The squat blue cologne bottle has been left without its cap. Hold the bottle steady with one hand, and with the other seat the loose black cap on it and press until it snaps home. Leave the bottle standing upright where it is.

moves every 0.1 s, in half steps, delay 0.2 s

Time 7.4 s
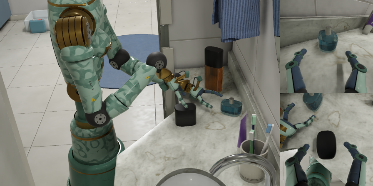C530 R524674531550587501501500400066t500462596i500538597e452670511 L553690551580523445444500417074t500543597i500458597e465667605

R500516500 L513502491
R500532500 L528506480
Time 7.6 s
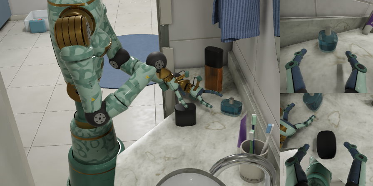C530 R524675531550587501501500400066t500462596i500538597e452670511 L553690551580523445444500417074t500543597i500458597e465667605

R502548500498500500500 L542510471
R502552500t500505500i500494500 L548510467498500500500t500495500i500506500
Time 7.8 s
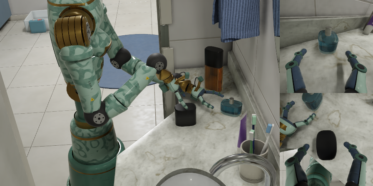C530 R524677531550587501501500400066t500462596i500538597e452670511 L555691549580523445444500417074t500543597i500458597e466667605

R500542500 L540506473t500488500i500512500
R498528501 L524504485500500498500i500512500
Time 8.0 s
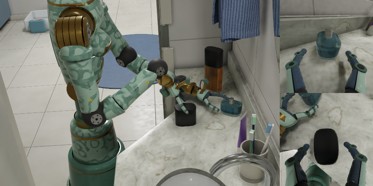C530 R525682531550587500501500400066t500462596i500538597e449670511 L560692546580523445444500417074t500543597i500458597e472664602

Rt500502500i500494500 L510502494t500492500i500510500
R498502501i500495500 Lt500502500i500505500
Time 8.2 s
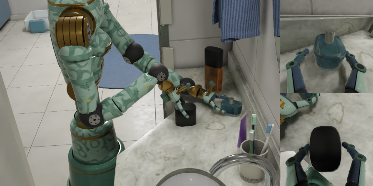C530 R525686531550587500501500400057t500466596i500534597e448670511 L565693543580522445444499417059t500535597i500465597e480660600

Rt500502500i500495500 L498498501i500506500
Rt500503500i500495500 Lt500488499i500526493
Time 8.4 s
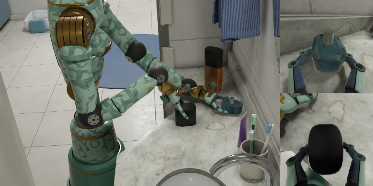C530 R525687531550587500501500400054t500467596i500531597e447670511 L565693543581522445443500418051t500532597i500470597e482658598

Rt500504500i500495500 Lt500468492i500542479
Ri500495500 Lt500461486i500545469
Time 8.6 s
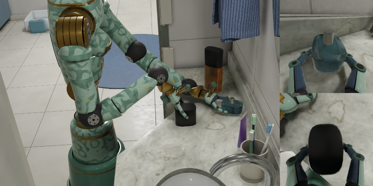C530 R525687531550587500501500400050t500467596i500528597e447670511 L565693543581522445443500417052t500535597i500472597e482658598

Rt500503500i500495500 Lt500467490i500540477
Rt500505500i500490499 Lt500471492i500537482
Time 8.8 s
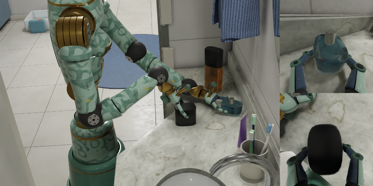C530 R525687531550587500501500400046t500470596i500526597e447670511 L565693543581522445443500417045t500532597i500476596e482658598

Rt500521496i500471489 Lt500479496i500529490
Rt500534488i500458474 Lt500485498i500523494
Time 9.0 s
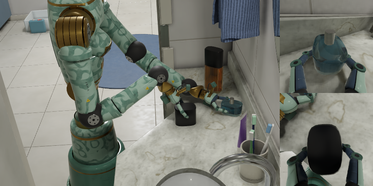C530 R525687531550587500501500400043t500470596i500524597e447670511 L565693543581522445443500417045t500531596i500475596e482658598

R500490500500502498500t500537484i500456468 Lt500489499i500518496
R502480500500504498500t500538482i500455466 Lt500492500i500514498
R512462503500510500500 Lt500494500i500511498
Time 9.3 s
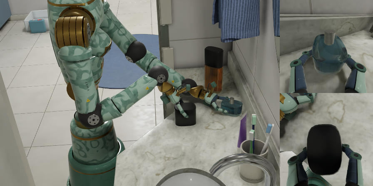C530 R525687531550587500501500400040t500472596i500523596e447670511 L565693543581522445443500417046t500532596i500475596e482658598

R526446504500518500500 Lt500494500i500510499
R546440507500524500500 Lt500492500i500512498
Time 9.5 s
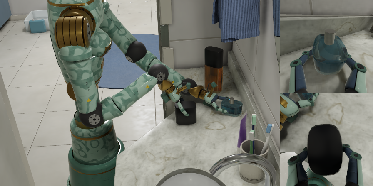C530 R525685531550586499499500400040t500473596i500523596e448670512 L565693543581522445444500417047t500532596i500475597e482658598

R562442507500528500500 Lt500490500i500515497
R576454511500530500500e594472538 Lt500489499i500517496
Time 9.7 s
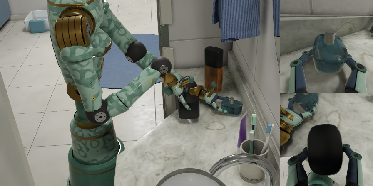C530 R529679532550586495491500400040t500473596i500523596e452670514 L565693543581522445444500417047t500533596i500475597e482658598

R583464515500530500500e592464535
R586476519500530500500e585456538
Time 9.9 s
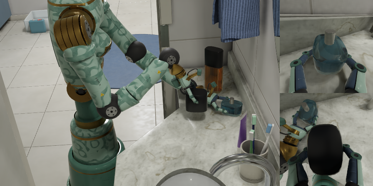C530 R537673532549586490481500402040t500473596i500523596e461668519 L565693543581522445444500417047t500533596i500475597e482658598

R585484521500528500500e579450538 Lt500489500i500516497
R580492526498526500500e571448538 Lt500490500i500514498
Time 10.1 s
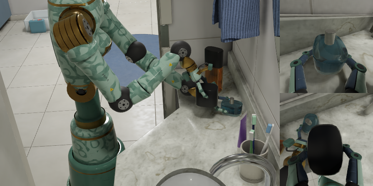C530 R546670534548587485470500405040t500473596i500523596e471665523 L565693543581522445444500417047t500533596i500475596e482658598

R571496530498524500500e563446536 Lt500491500i500513498
R551500527500518498500
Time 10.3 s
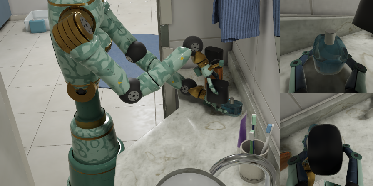C530 R555669536546587480460500408040t500473596i500523596e479660527 L565693543581522445444500417047t500533596i500475596e482658598

R530500520500510498500 Lt500490500
R514500510 Li500514497
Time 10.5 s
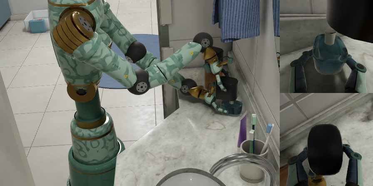C530 R563669540544587476453499412040t500473596i500523596e486654531 L565693543581522445444500417047t500533596i500475597e482658598

Li500515497
Lt500489500
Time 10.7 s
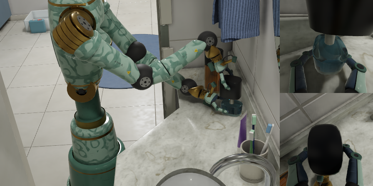C530 R565669541543586475450500413040t500473596i500523596e489651533 L565693543581522445444500417047t500533596i500475597e482658598

Li500516497
hold
Lt500488499i500517496
hold
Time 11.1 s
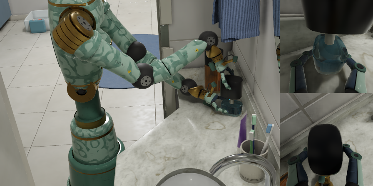C530 R566669541544586475450500413040t500473596i500523596e489650533 L565693543581522445443500417047t500533596i500475597e482658598

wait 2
Lt500489500i500516497
Li500515497
Lt500490500
hold
Lt500488499i500517496
R498502500 Lt500487499i500518496
R500510498500502498500
R500518498 Lt500488499
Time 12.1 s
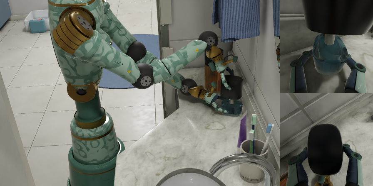C530 R566669541544586475450500413040t500473596i500523596e489650533 L565693543581522445443500418047t500533596i500475597e482658598

R499522498
R498524500 Lt500489499i500516496
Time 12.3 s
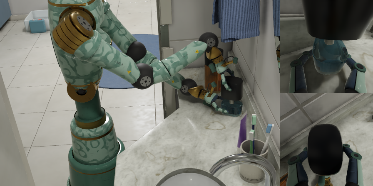C530 R566671541544586474450500414040t500473596i500523596e489650533 L565693543581522445443500418047t500532596i500475597e482658598

R498524500 Li500515497
R498520500 Lt500490500
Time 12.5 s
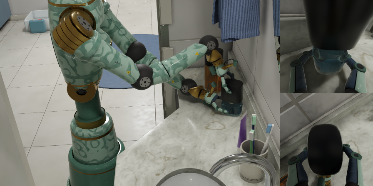C530 R566673541544586474450500414040t500473596i500523596e489651533 L565693543581522445443500417047t500533596i500475597e482658598

R498516500 Li500514497
R498512500
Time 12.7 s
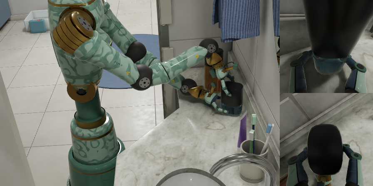C530 R566676541544586474450500414040t500473596i500523596e488651533 L565693543581522445444500417047t500533596i500475597e482658598

R498514500
R499518498 Lt500488499i500517496
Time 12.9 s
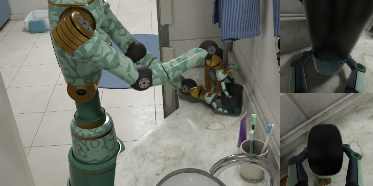C530 R566677541544586474450500414040t500473596i500524596e488651533 L565693543581522445444500417047t500533596i500475597e482658598

R499518498 Lt500487499i500518496
R499518498500502502500 Li500519495
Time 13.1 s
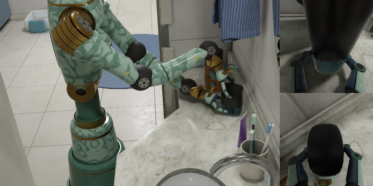C530 R567678541545586474450500414040t500473595i500524596e488651533 L565693543581522445443500417047t500532597i500475597e482658598

hold
R497518497500500502500 Lt500488499i500518496
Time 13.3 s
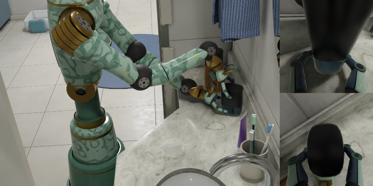C530 R567678541545586474450501414040t500474595i500524596e488651533 L565693543581522445444500417046t500532596i500475597e482658598

hold
R498498500500500500500
hold
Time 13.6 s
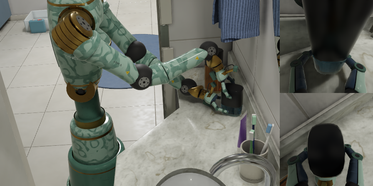C530 R567678541545585474449500414040t500474595i500525595e488651533 L565693543581522445444500417046t500532596i500475597e482658598

L498498500
hold
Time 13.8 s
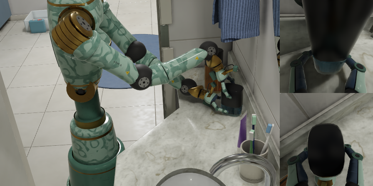C530 R567678541545585474449500414040t500474595i500525596e488651533 L565693543581522445444500417046t500532596i500475597e482658598

hold
R498504500 Lt500489499i500516496
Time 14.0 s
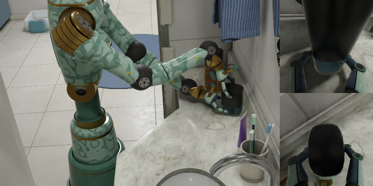C530 R567678541545585474449500414040t500474595i500525595e488651533 L565693543581522445443500418046t500532596i500475597e482658598

R498506500 Lt500490500
R498510500 Li500515497
R498514500 Lt500491500
Lt500490499i500516496
R499514498 Lt500488499i500519495
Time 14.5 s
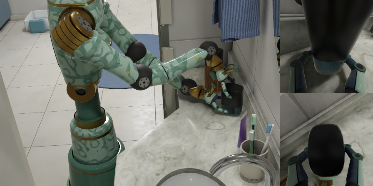C530 R567678541545585474449500414040t500475595i500525595e488651533 L565693543581522445443500417047t500532597i500475597e482658598

Lt500487499i500520495
Lt500488499i500519495
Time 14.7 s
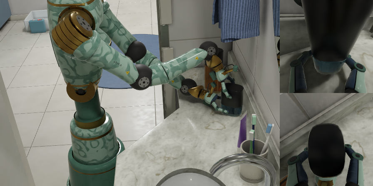C530 R567678541546585474449501414040t500475595i500526595e488651533 L565693543581522445443500417046t500532596i500474597e482658598

hold
Rt500527490i500459479 Lt500492500i500514498
R497512497t500510498i500483497 Lt500497500i500505499
R497510497t500499500i500501501 Lt500501500i500499500
R499508498t500497500i500503500 Lt500503500i500497500
R499502498t500496500i500504500 Lt500505500i500495500
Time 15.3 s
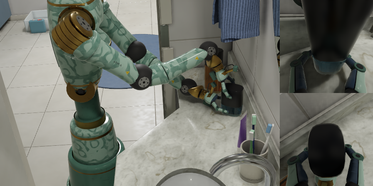C530 R567678541546585474449500414041t500474595i500526595e488651533 L565693543581522445443500418048t500533596i500474597e483658598

R496492499t500487501i500513500 L493496502t500514500i500483500
R494488500 L488496505t500510500i500486500
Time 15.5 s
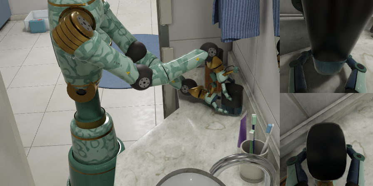C530 R567679541545585474449500414046t500472595i500529596e488651533 L566694543580522445443500418051t500535596i500472597e482658598

R491482504t500491501i500508501 L474492512t500504500
R486472507t500498501 L459486525
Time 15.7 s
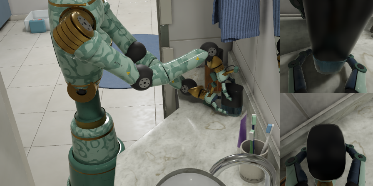C530 R567678541545585474449500414058t500465595i500534596e488651533 L565693543581522445444500417068t500542597i500464597e482659599

R475458510 L441476539
R463450509 L431472547
